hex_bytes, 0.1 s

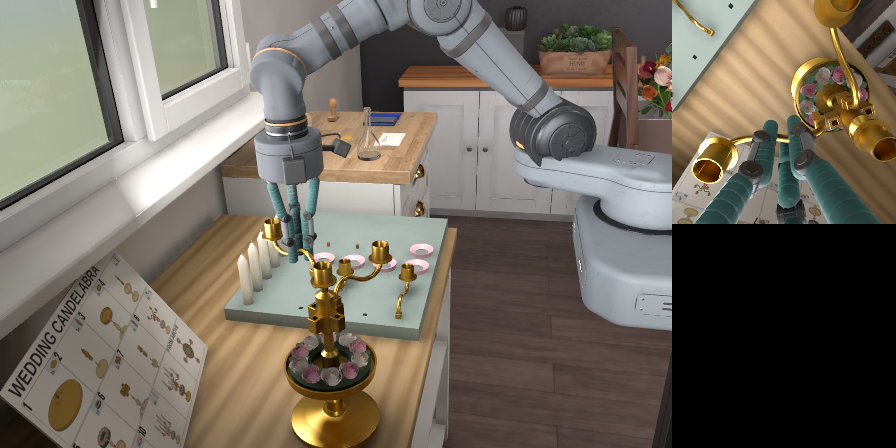R -89 466 881, 1 100 -1, 94 -1 -34, 13. Camera 746, -3 43 90, 100 7 0

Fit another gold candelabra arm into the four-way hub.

78A7F67FF7FF80C78DF22
